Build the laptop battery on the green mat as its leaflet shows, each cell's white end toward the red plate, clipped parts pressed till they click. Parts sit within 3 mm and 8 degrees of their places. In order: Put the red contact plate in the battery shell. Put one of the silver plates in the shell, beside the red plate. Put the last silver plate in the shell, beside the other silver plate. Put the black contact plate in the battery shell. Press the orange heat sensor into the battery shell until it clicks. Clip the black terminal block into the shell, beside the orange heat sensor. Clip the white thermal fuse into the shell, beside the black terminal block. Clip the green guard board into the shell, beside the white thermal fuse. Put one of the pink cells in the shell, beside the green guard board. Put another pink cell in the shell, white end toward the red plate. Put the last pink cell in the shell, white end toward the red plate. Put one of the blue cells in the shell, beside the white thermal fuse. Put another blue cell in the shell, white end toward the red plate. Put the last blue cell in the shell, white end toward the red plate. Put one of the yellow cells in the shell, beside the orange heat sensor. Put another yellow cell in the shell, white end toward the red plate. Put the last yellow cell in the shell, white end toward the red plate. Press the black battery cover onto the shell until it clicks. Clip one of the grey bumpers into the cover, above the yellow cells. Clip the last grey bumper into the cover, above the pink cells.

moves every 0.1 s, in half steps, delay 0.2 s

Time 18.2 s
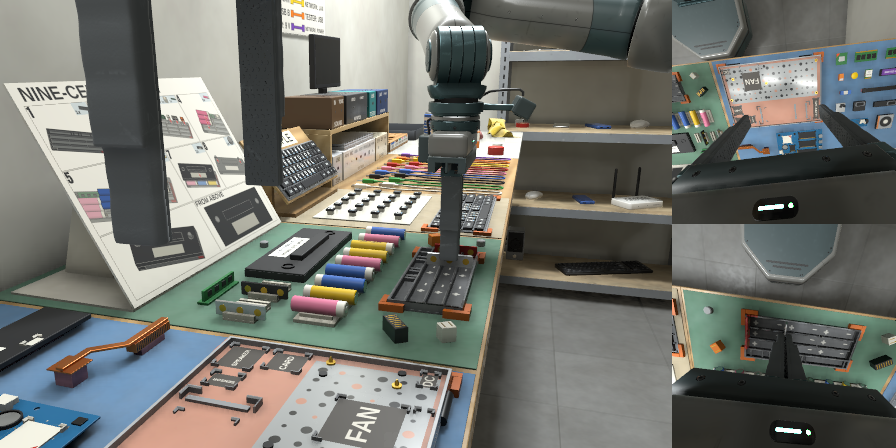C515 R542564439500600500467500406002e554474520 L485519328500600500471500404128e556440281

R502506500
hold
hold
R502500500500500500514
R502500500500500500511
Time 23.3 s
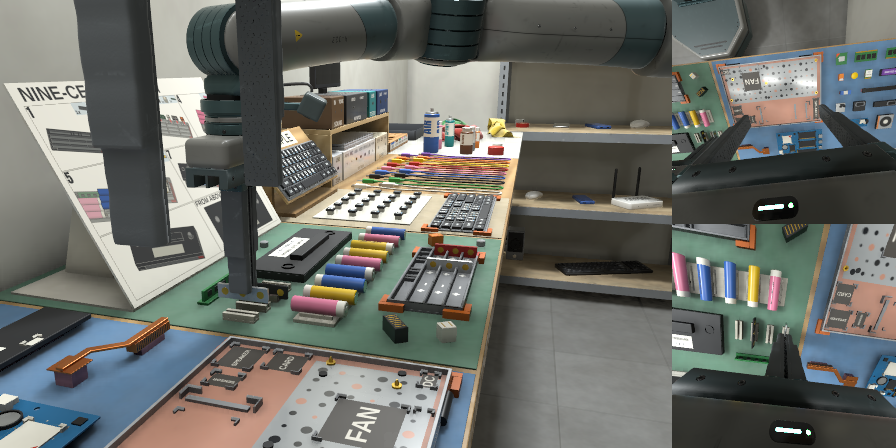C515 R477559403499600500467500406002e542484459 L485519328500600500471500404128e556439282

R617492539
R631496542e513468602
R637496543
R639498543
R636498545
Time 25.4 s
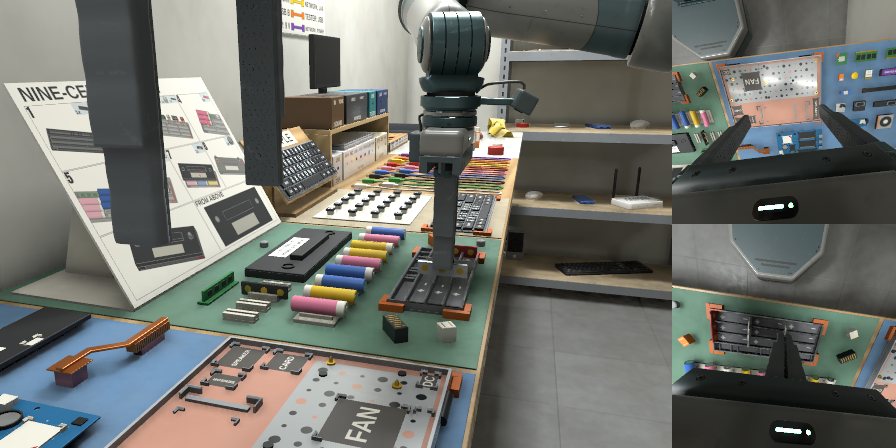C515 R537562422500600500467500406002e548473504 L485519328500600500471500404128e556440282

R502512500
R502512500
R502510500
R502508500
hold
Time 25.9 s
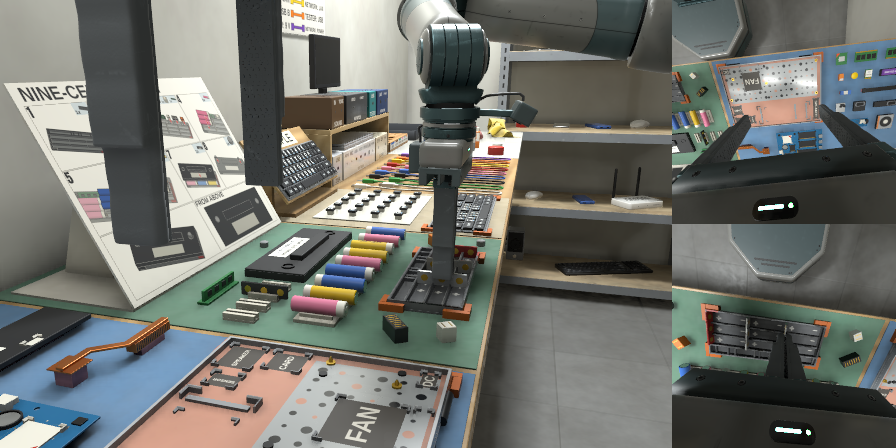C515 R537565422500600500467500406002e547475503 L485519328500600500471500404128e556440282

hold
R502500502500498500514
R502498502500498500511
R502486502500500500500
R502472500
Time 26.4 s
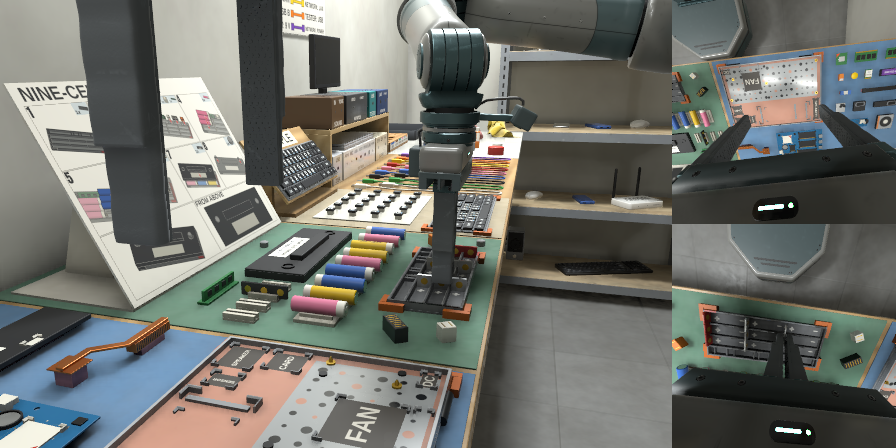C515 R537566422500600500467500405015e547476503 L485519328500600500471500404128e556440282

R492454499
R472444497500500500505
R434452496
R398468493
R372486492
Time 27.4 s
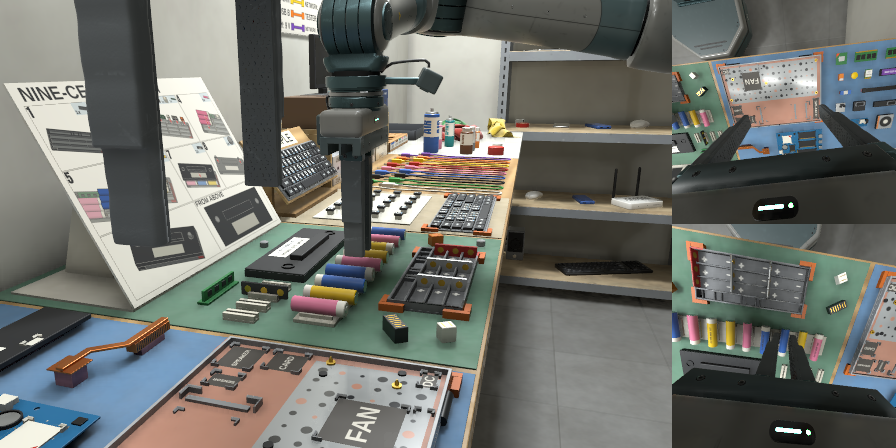C515 R506555420501600500468500405018e545474494 L485519328500600500471500404128e556440282

R416514496
R442522497
R470524499
R488520501
R498514502
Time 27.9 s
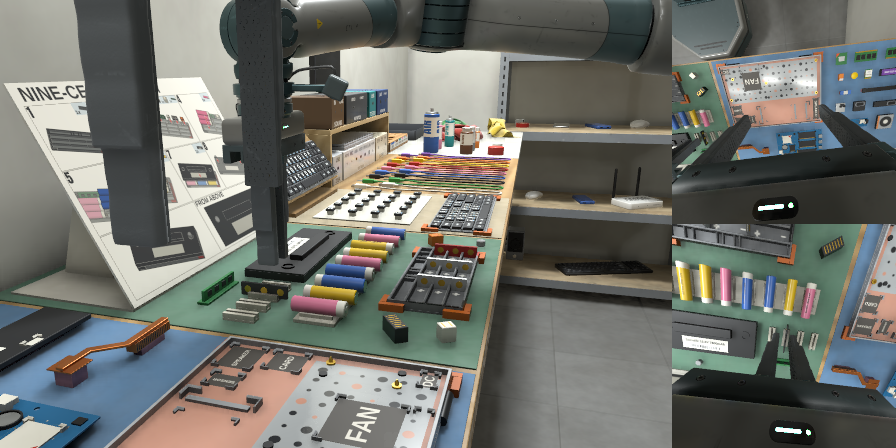C515 R482558418501600500467500405018e542481478 L485519328500600500471500404128e556439281

R502506500
hold
hold
hold
R502510502
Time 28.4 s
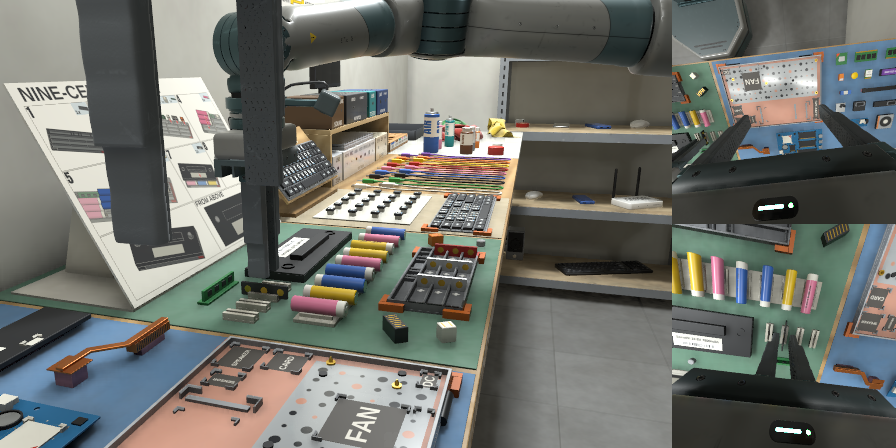C515 R480561418500600500468500405018e541483477 L485519328500600500471500404128e556439281

R502520502
R502526500
R502520500
R502512500
hold
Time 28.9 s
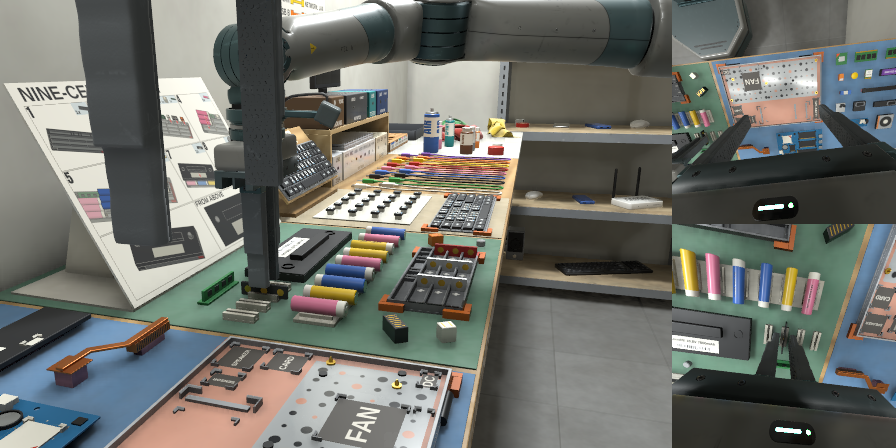C515 R480565417500600500468500405018e541486476 L485519328500600500471500404128e556439281

hold
R502498502500500500482
hold
hold
R504498500
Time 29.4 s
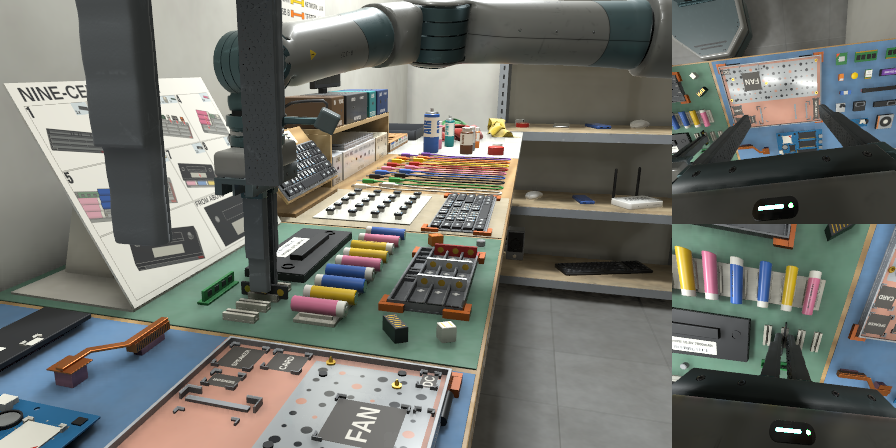C515 R480566418500600500467500405002e541486476 L485519328500600500471500404128e556439281

R504496500
R504488500
R504474502
R512454499
R528442497
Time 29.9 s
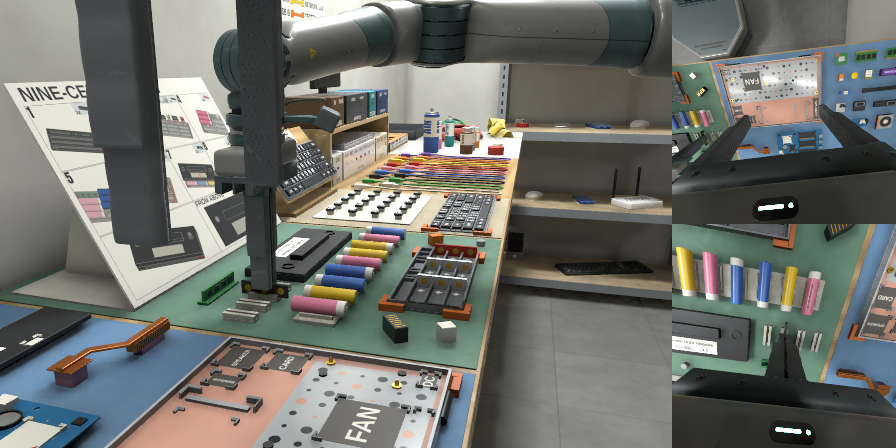C515 R480564417500600500468500405002e541485476 L485519328500600500471500404128e556439281

R561450488
R596468479
R621484473
R633492470e509472535
R637496469e508474525
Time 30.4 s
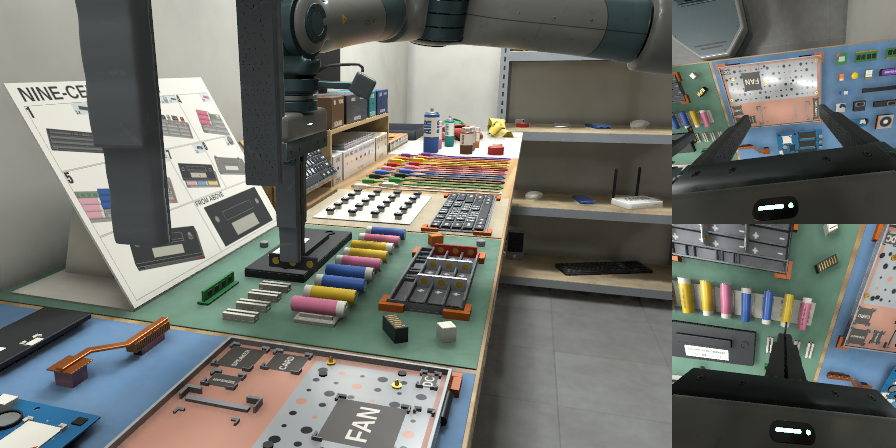C515 R492556415499600500468500405002e542478482 L485519328500600500471500404128e556439281

R637500471e505478511
R625502471
R609506478
R580516483
R555524489
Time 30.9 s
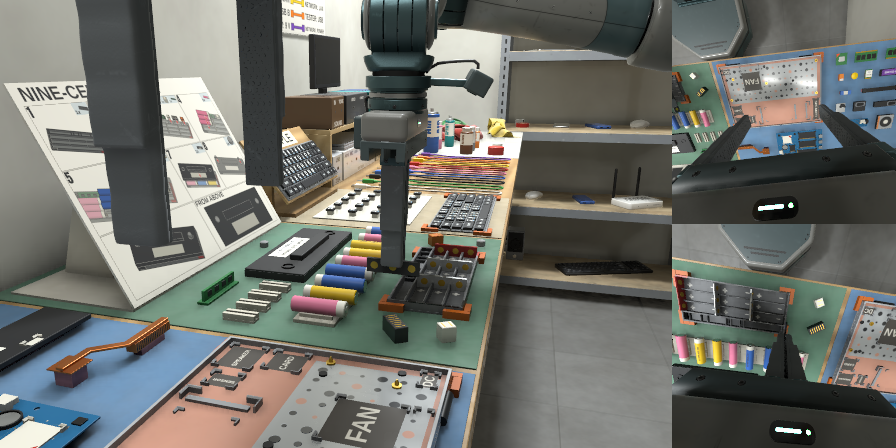C515 R521556408499600501468500405002e544471488 L485519328500600500471500404128e556440281

R531526493
R514522497
R504514500
R502506500
hold
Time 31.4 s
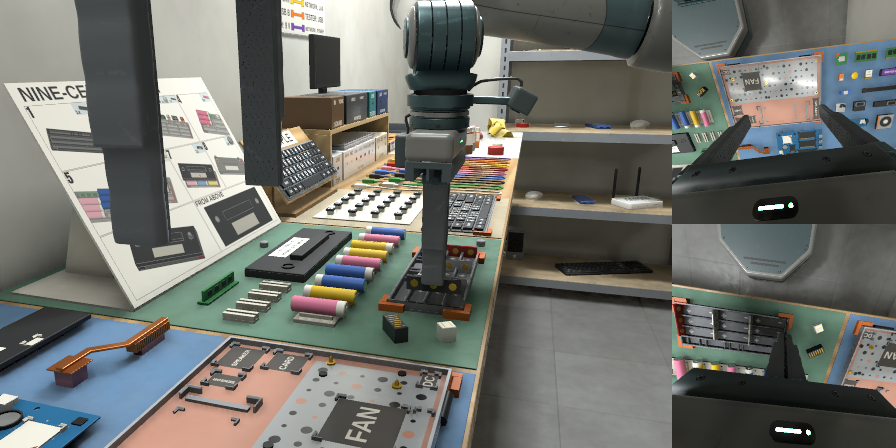C515 R531561406500600500467500405002e544474487 L485519328500600500471500404128e555439282

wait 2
R502502502
R502508500
R502512500
R502514500
R502514500
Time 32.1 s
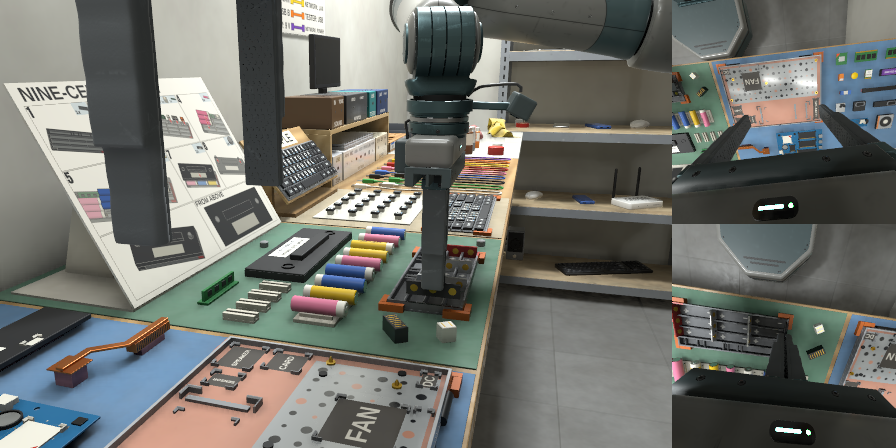C515 R531562405500600500468500405002e543475487 L485519328500600500471500404128e556439282

R504512502
R504510502
R502510502
R502506500
R502504500
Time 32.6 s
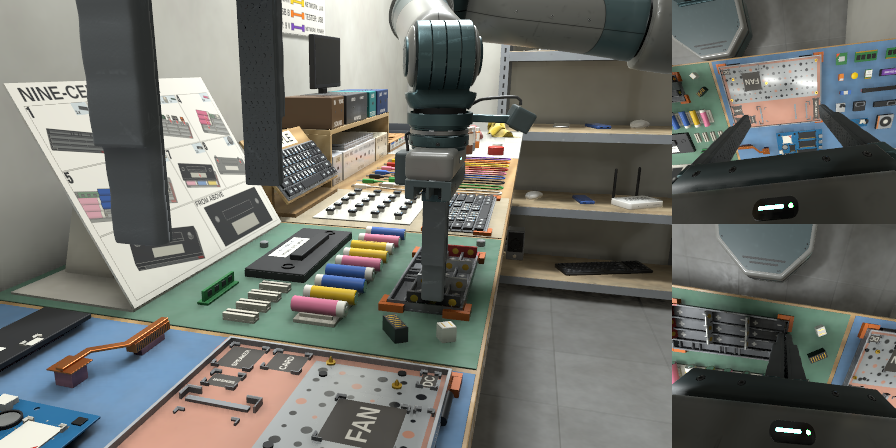C515 R531565406500600500468500405002e543477487 L485519328500600500471500404128e556439282

hold
hold
R502500500500500500515
R502496500500500500511
R502486502
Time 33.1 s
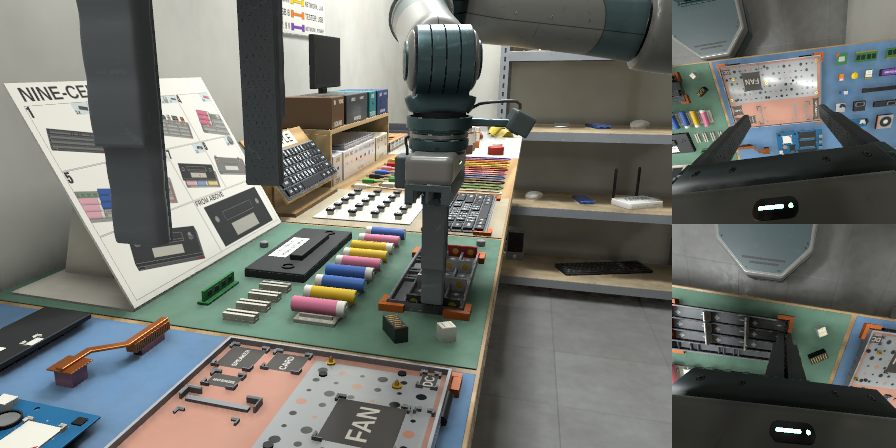C515 R531566405500600500467500405006e543477487 L485519328500600500471500404128e555440282

R504472504
R505454514500494502500
R509444529500486502516
R516452566500480500500
R523470603500474500500
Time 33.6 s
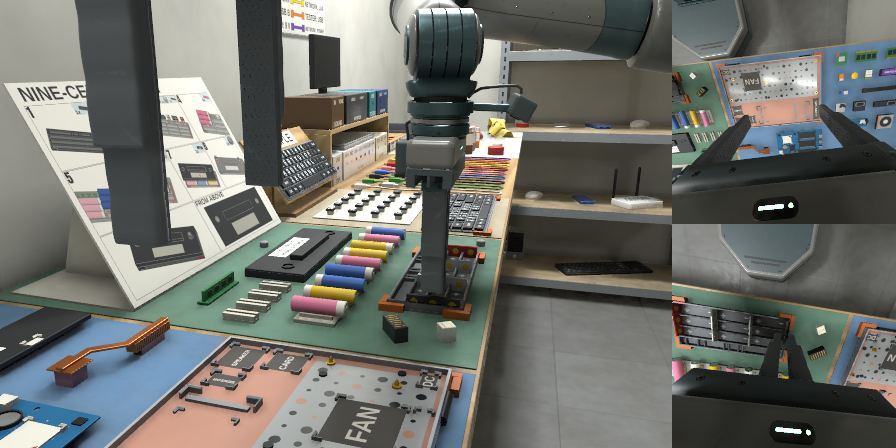C515 R531561407500600500470500405014e544474488 L485519328500600500471500404128e556439282

R526486629500472498500
R529492639500472500500e548496631
R531496643500472498500e558498632
R533498644500470498500e568500633
R531500643500470498500e576506630
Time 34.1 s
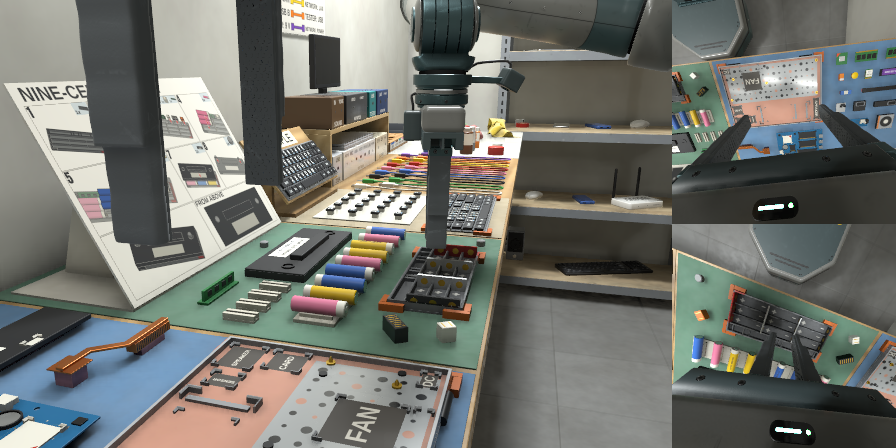C515 R536555435499600499492499400029e554470517 L485519328500600500471500404128e556440282

R531500641502470500500
R528504629502472500500
R526508611502472500500
R518518582500476498500
R513526553502480498500
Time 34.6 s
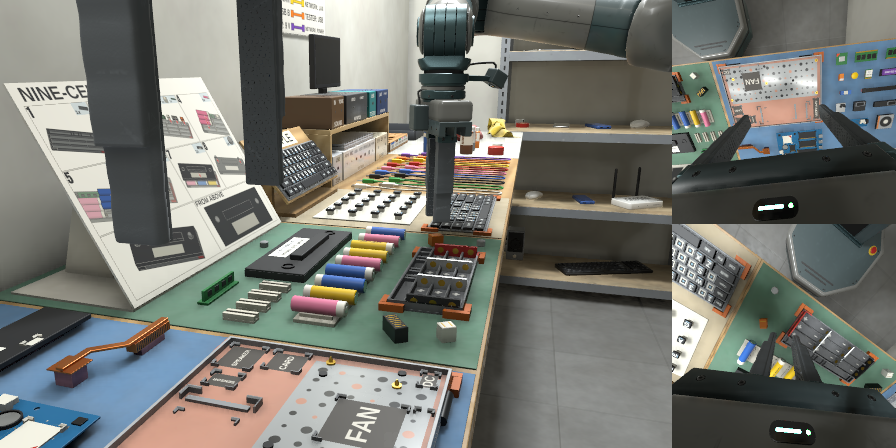C515 R543556465499600499516499401029e572472544 L485519328500600500471500404128e556440281

R508528527502488498500
R505524511
R502514504
hold
hold
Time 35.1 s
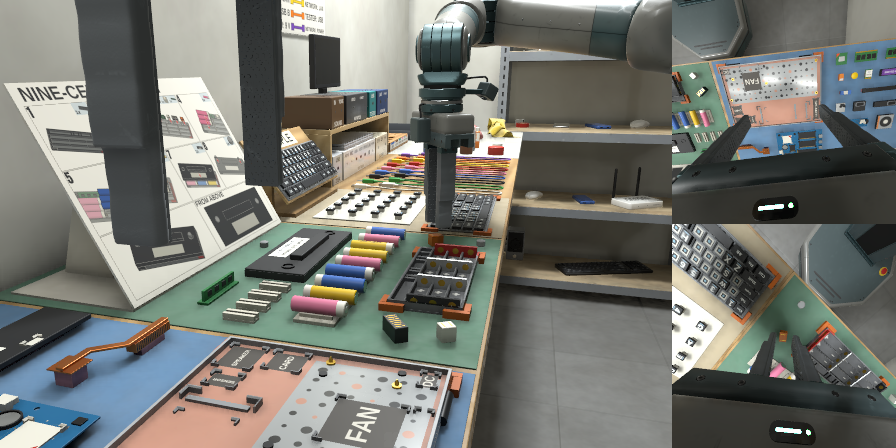C515 R544562472501600500525500403029e577477549 L485519328500600500471500404128e555440281

hold
R500510500500502502500e498504500
R498522502500504502500e496510498
R500526502
R500522502
R502512500
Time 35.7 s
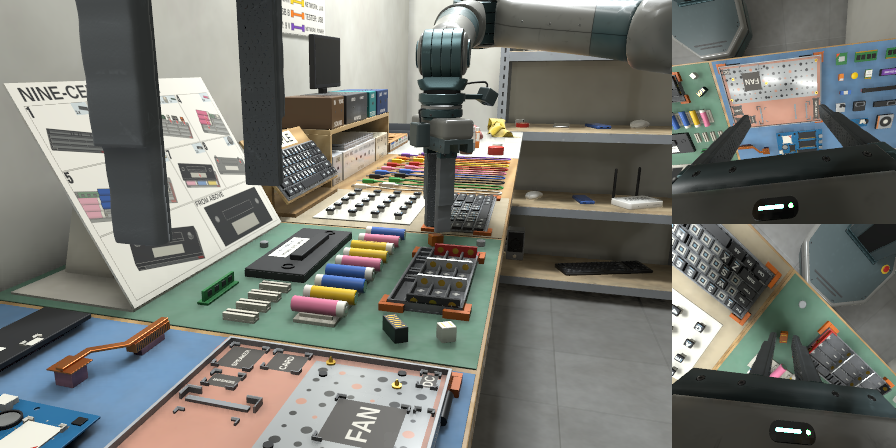C515 R544563472500600500523500403029e576477549 L485519328500600500471500404128e555440281

R502506500
hold
hold
R502500502500500500479
hold
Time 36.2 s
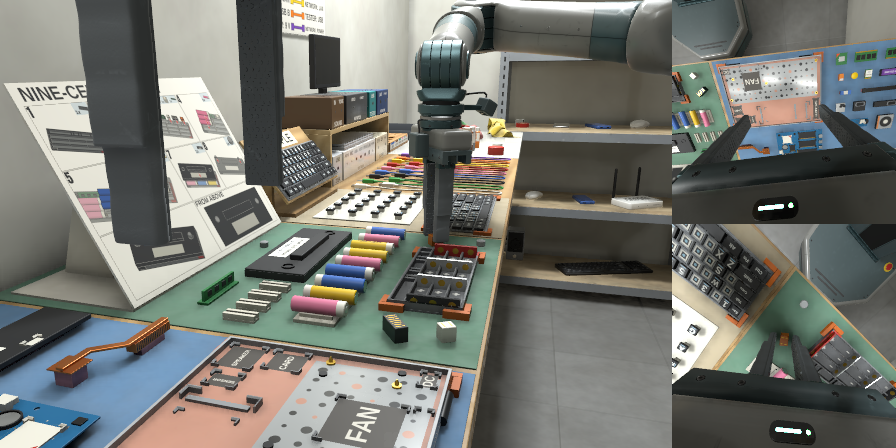C515 R543567472500600500523500403029e576479549 L485519328500600500471500404128e556440281

hold
R502498500
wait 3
R502486500
R502476500500504502500
R502468502500524502500
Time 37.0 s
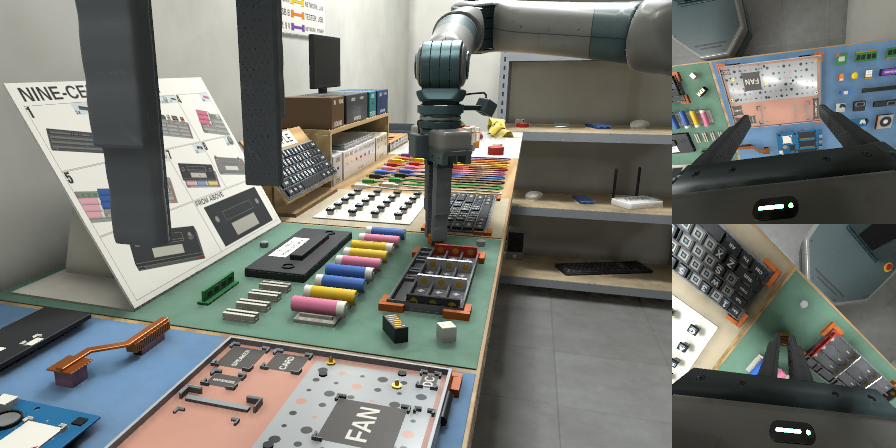C515 R543567472500600500523500403014e576479549 L485519328500600500471500404128e556440281

R504466500500546500500
R501464494500574500500e498474496
R495462486500592500500e489472485
R490466473500604500500e480470476
R487474463500606500500e471480467
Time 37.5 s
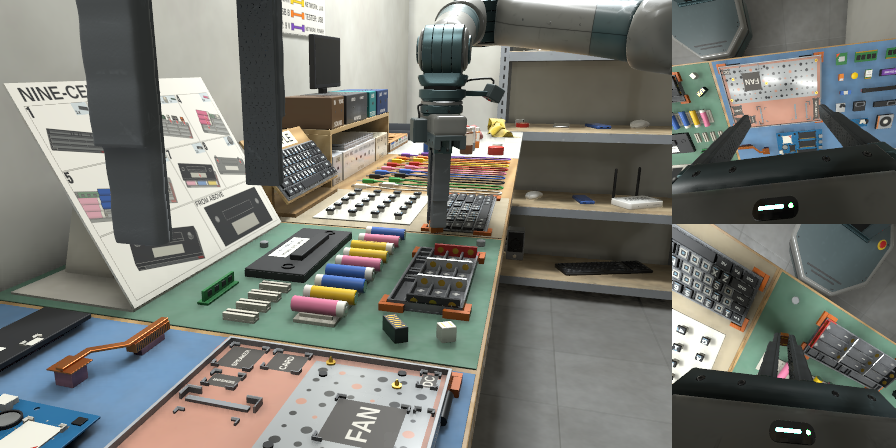C515 R543560472499600500490500401014e576474548 L485519328500600500471500404128e556440281

R484484456498608500500e466482459
R482494452498608500500e462488454
R482500452498608500500e462490452
R484502452500608502500
R486508459500608502500
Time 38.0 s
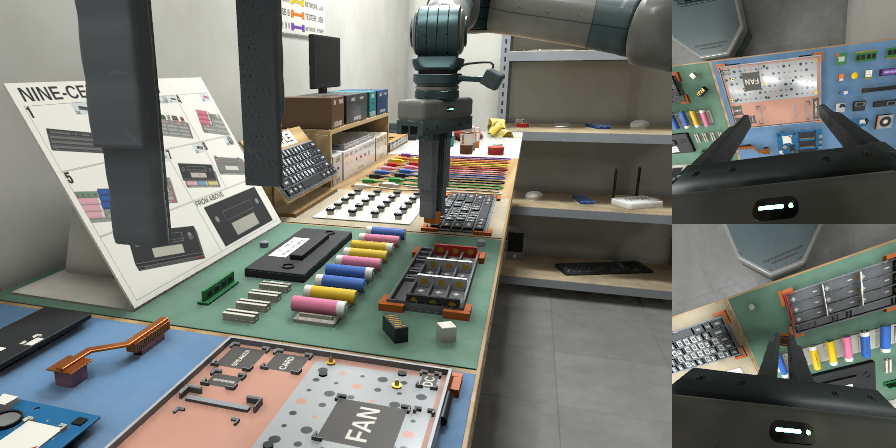C515 R539556462500600501418501442014e568469539 L485519328500600500471500404128e555440281

R489512467500606502500
R494516479498594502500
R497516490498574502500e489504485
R500518496500546500500
R502518500500520500500
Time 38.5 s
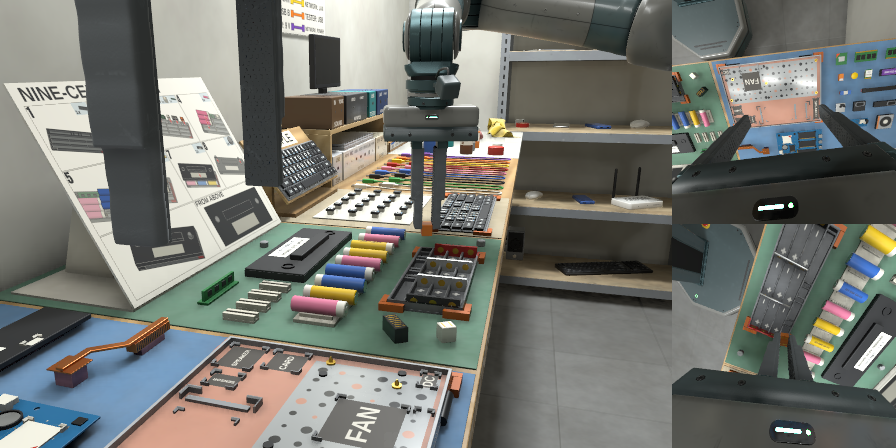C515 R536558455500600501401500513014e563469532 L485519328500600500471500404128e556440281

hold
R502506500
hold
hold
hold
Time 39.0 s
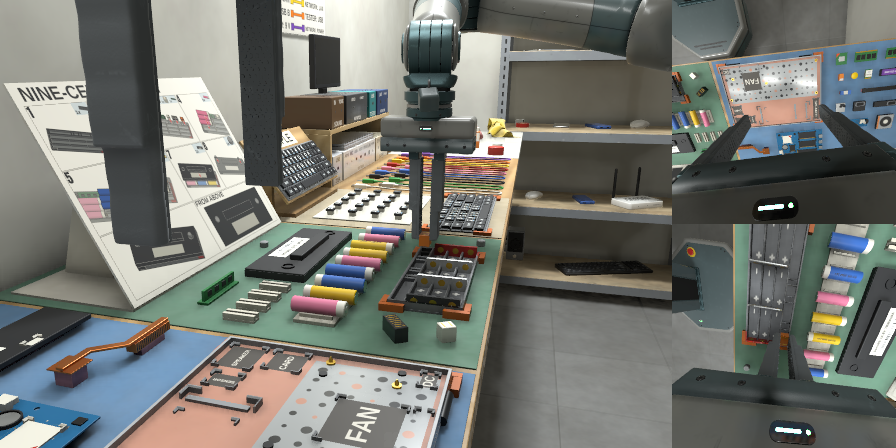C515 R536561454500600500405500532014e562470531 L485519328500600500471500404128e556440281

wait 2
R504502502
R504508502500502500500
R504514502
R502516500
R502514500
R502512500
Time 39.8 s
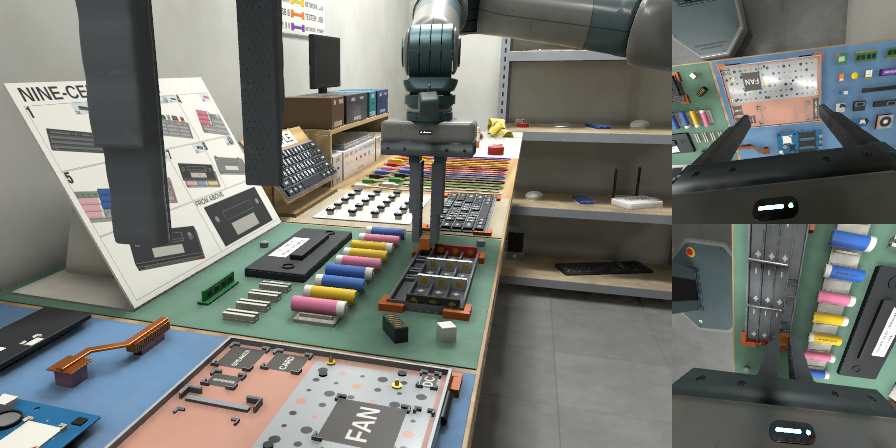C515 R536563454500600501406500533014e562472531 L485519328500600500471500404128e556440281

R502512500
R502512502
R502508502
hold
hold
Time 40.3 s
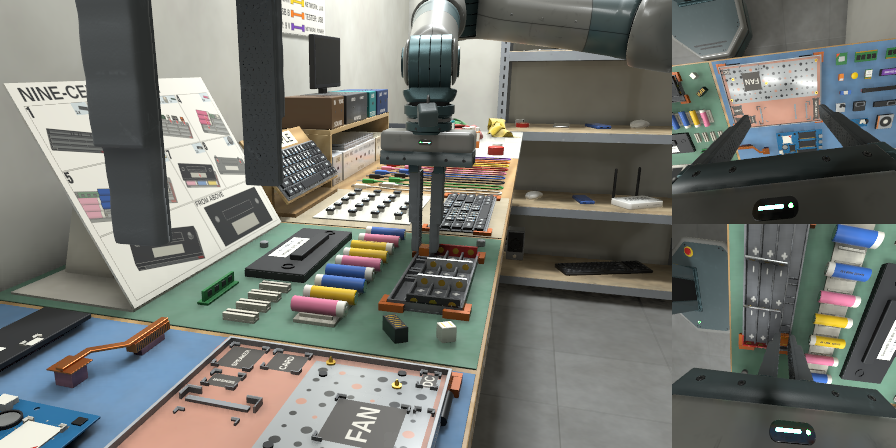C515 R536566454500600501406500533014e561474531 L485519328500600500471500404128e556440281

R502502500
R502500500500500500515
R502498500500500500506
hold
hold
R504496502
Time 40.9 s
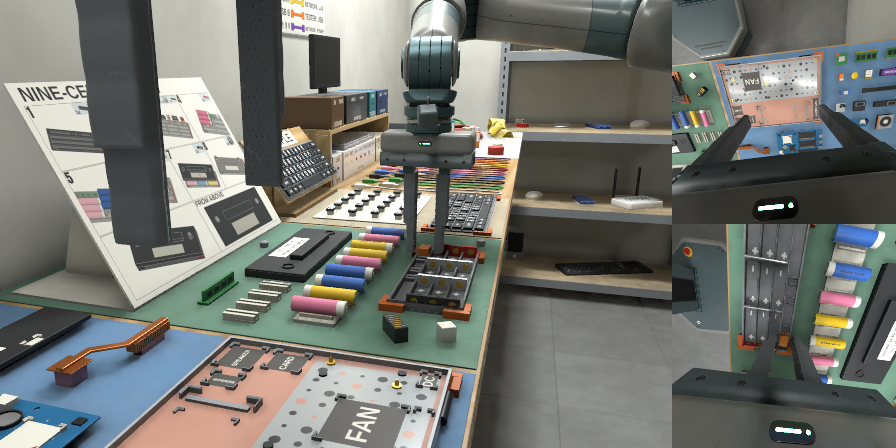C515 R536566454500600500406500533020e561474531 L485519328500600500471500404128e555440281

R504486502
R502474500
R499454490500510500500
R494444475500522500530
R485450440500534500500
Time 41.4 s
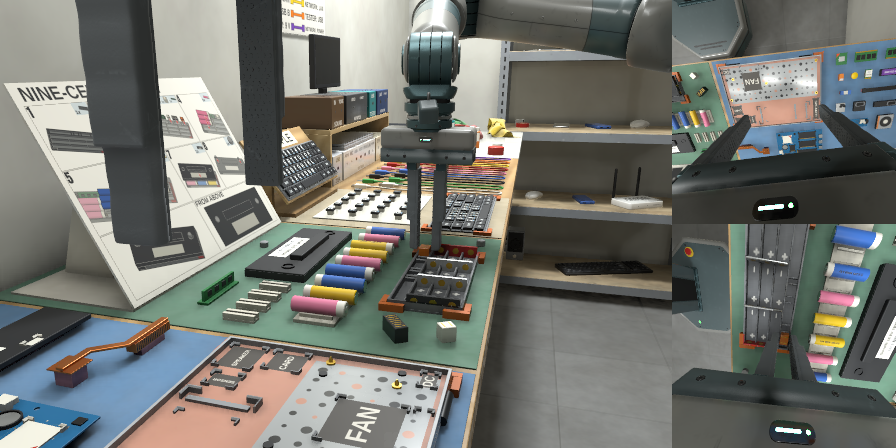C515 R536563454500600501406500533020e562472531 L485519328500600500471500404128e556440281

R477468405500542500500e454476413
R467484380500546502500e442484386
R464492368500548502500e443492376
R464498364498548502500e448500371
R466498364498548502500
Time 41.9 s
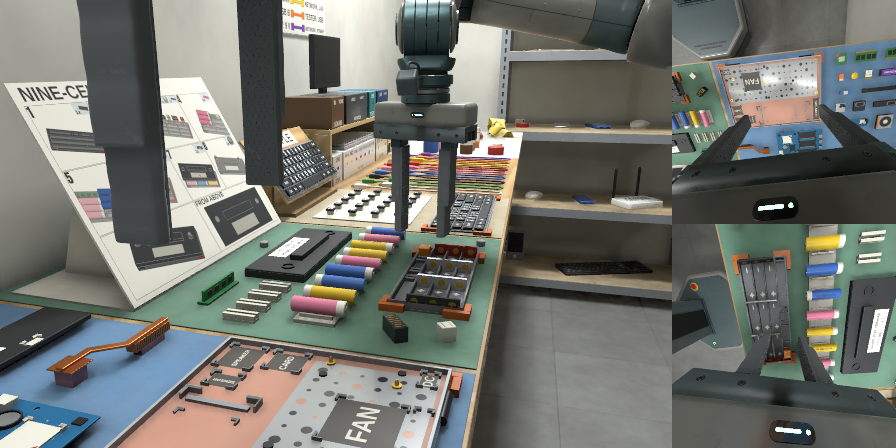C515 R531555436500600501420500559050e552466511 L485519328500600500471500404128e555440281

R464498364498548502500
R464500366498548502500
R467502378498550502500
R474508395500548502500
R481518424500542502500
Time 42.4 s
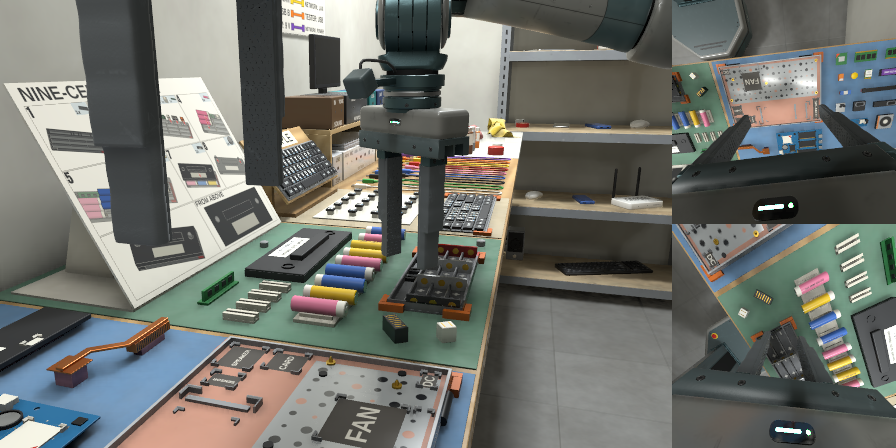C515 R522555404501600500448500585050e544467481 L485519328500600500471500404128e555439282

R486526453500532502500
R494526477498520502500
R499522492
R500514500
hold
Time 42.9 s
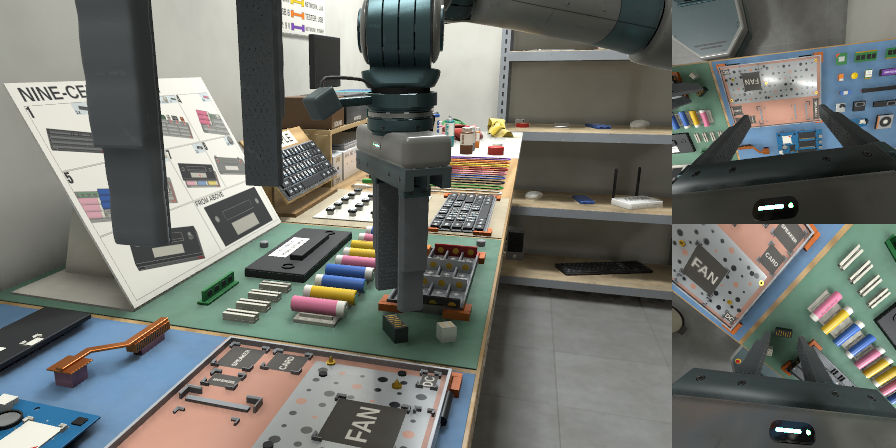C515 R518560391501600501472499596050e543471469 L485519328500600500471500404128e555439282

R502500502500500502500
hold
hold
hold
R500510502
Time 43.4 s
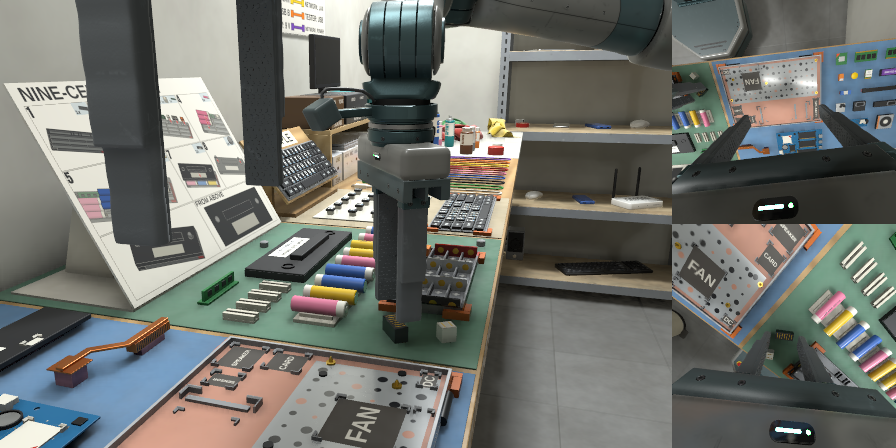C515 R518562390500600500473500596050e543472469 L485519328500600500471500404128e555439282

R500520502
R500524502
R502520500
R502512500
hold
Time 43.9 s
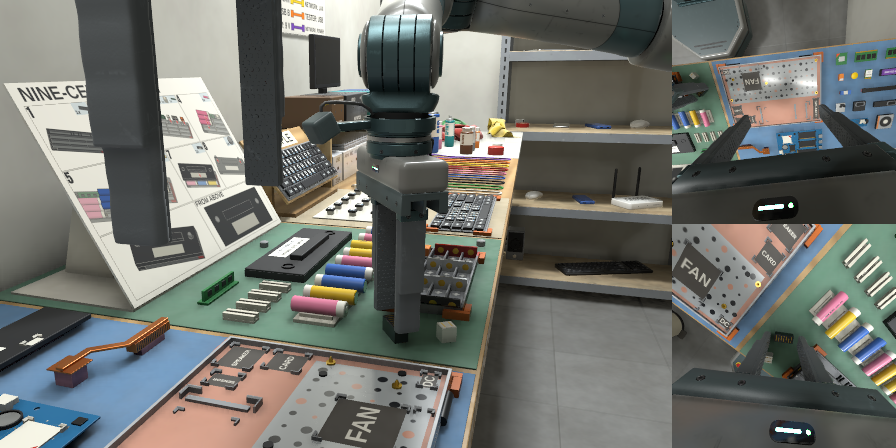C515 R518566391500600500473500596050e542474469 L485519328500600500471500404128e555439282

hold
R502498502500500500477
hold
hold
hold
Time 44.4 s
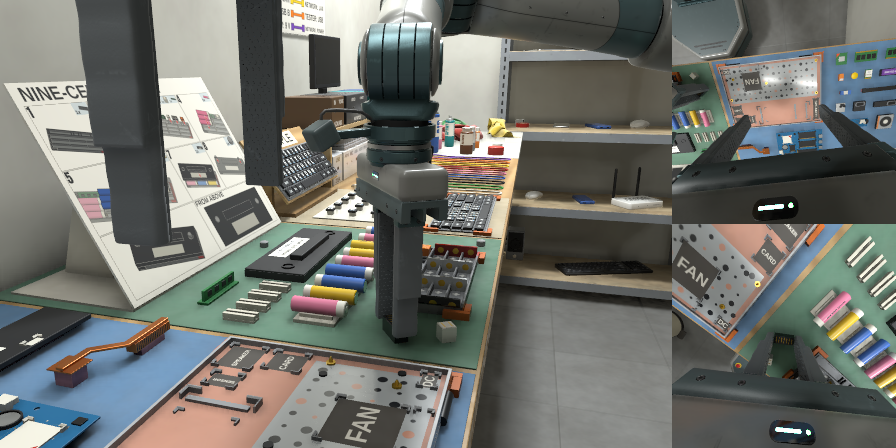C515 R518567390500600500473500596035e542475469 L485519328500600500471500404128e555439282

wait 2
R502488500500500500490
R502474502500502500500
R505452511500508500500
R510438525500516500500
R520446562500524500500
R529464599500532500500
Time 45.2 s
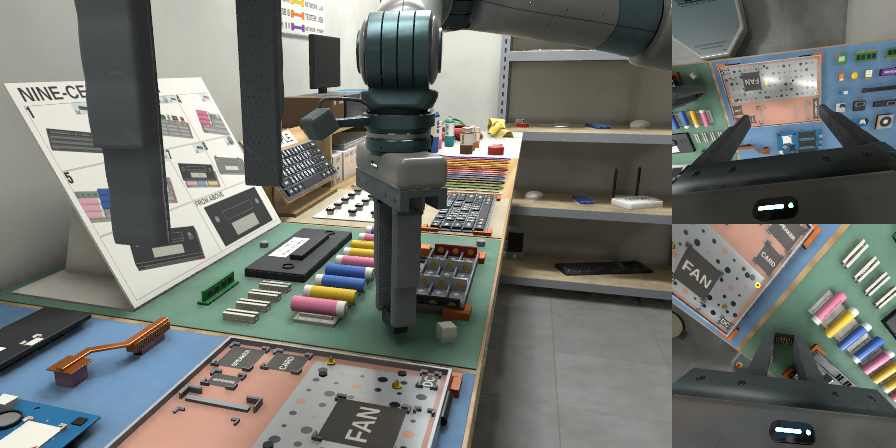C515 R518563391500600500475500597035e543472469 L485519328500600500471500404128e555439282

R537482626500536500500e521464616
R539492638500536498500e529470625
R541498642500536498500e537474626
R541500640500536498500
R540502630500536498500
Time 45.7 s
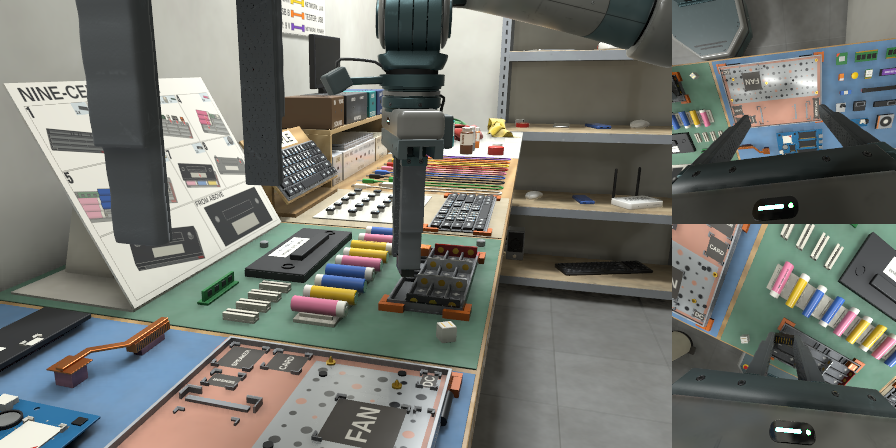C515 R525555416499600500501500600035e549461497 L485519328500600500471500404128e556439282

R536506612502534498500
R526516583502530498500
R517524556502524498500
R509528529500516498500
R505524513500508500500
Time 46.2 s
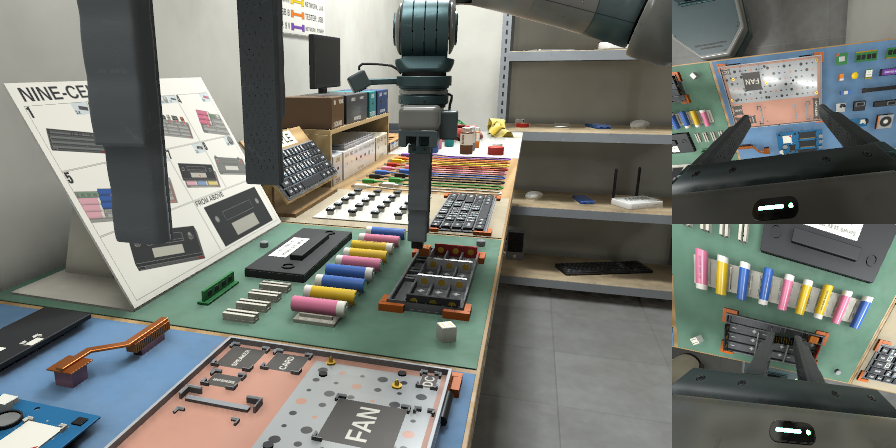C515 R532557441500600500528500596035e557460517 L485519328500600500471500404128e556440281

hold
hold
R502500500
hold
hold
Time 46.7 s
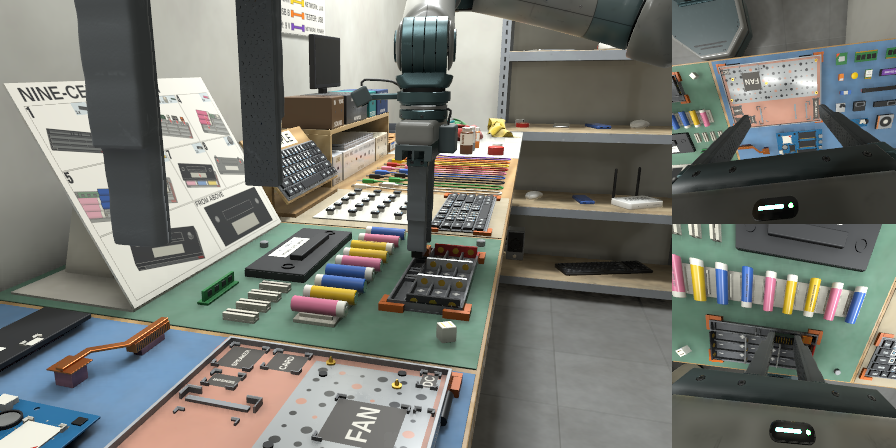C515 R532561443500600500533500595035e557462519 L485519328500600500471500404128e556440281

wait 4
R502504500
R504510500
R504516500
R504516502
R502514502
R502512502
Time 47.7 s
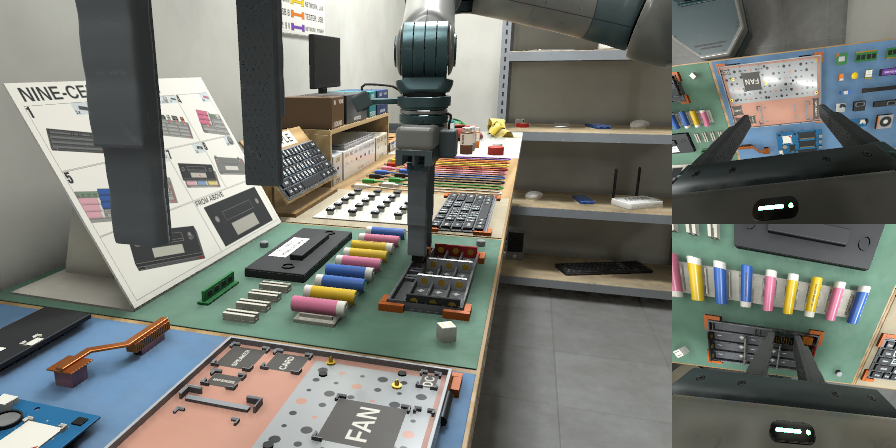C515 R532563443500600500532500595035e556463518 L485519328500600500471500404128e556440281

R502512500
R504510500
R502508500
hold
hold
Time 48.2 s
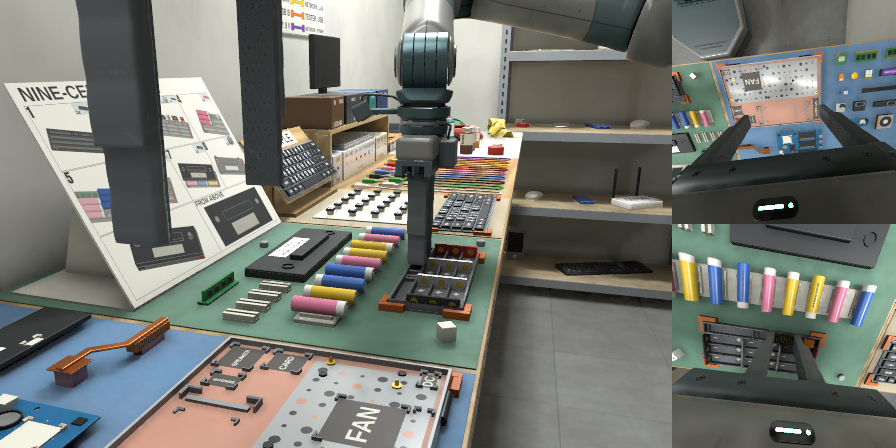C515 R532566443500600500532500595035e556465518 L485519328500600500471500404128e556440282

R502502500
R502500500500500500514
R502500500500500500506
R502496500
R504484502
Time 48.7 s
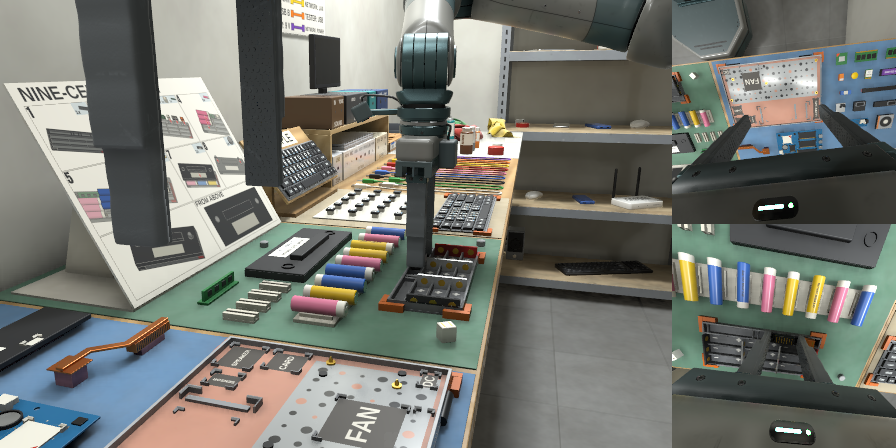C515 R532566443500600500532500595041e555465518 L485519328500600500471500404128e556440282

R504472500
R503454490500494500500
R501444470500486500488
R500452434500478500500
R499470398500474500500
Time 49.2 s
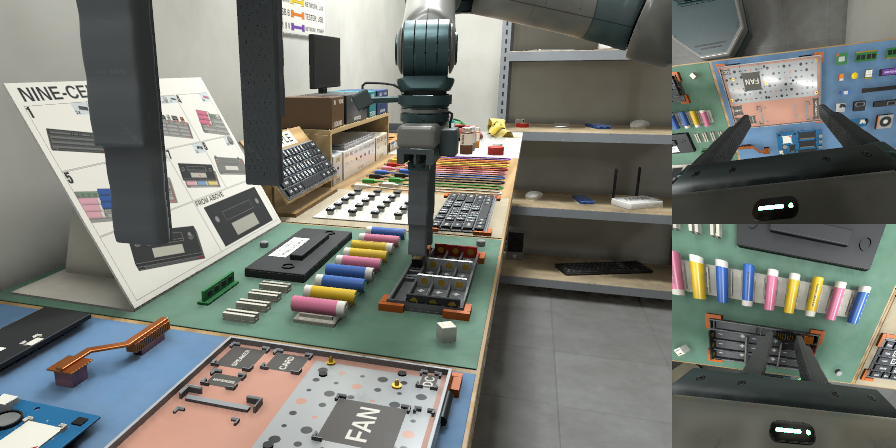C515 R533560442500600500530500595029e556463518 L485519328500600500471500404128e556440281

R500486369500470500500e455500383
R499494357500470500500e456506371
R502498354498470500500e462512368
R501500357498470500500
R500502369498468502500
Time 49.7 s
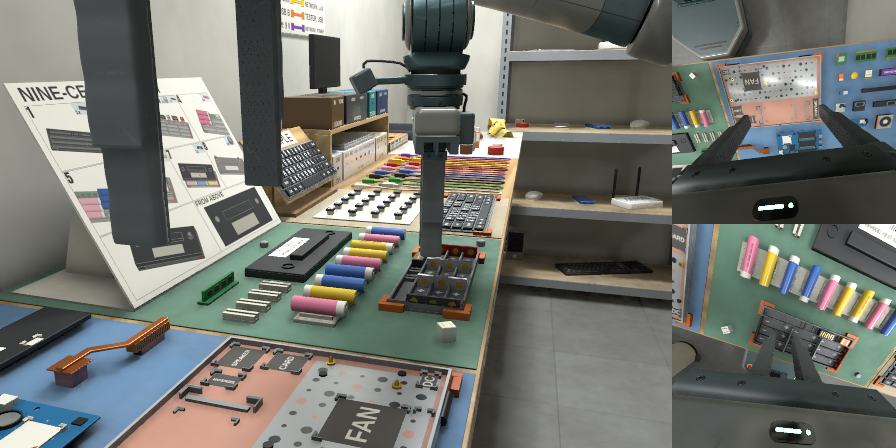C515 R532555413501600501507499600029e547460491 L485519328500600500471500404128e555439281

R500506388498470502500
R502518418498474502500
R501526446498480502500
R502528474498488502500
R503522490
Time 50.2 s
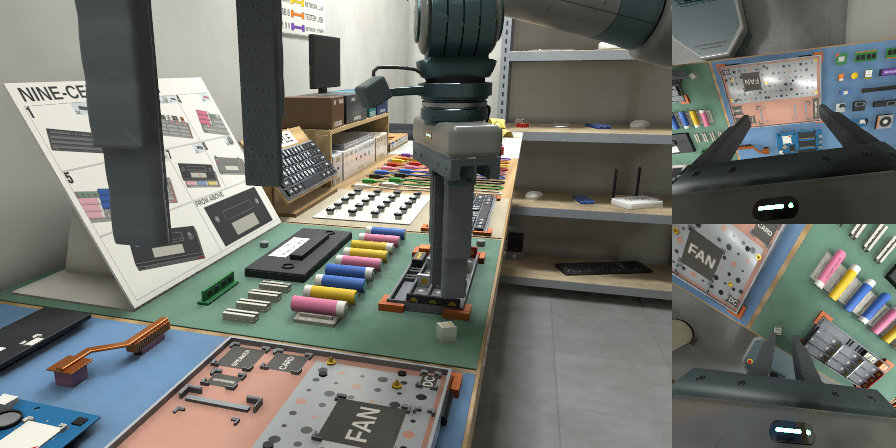C515 R532558390501600501486499599029e544465472 L485519328500600500471500404128e555439282

R502512500
R502504502
R502500502
hold
hold
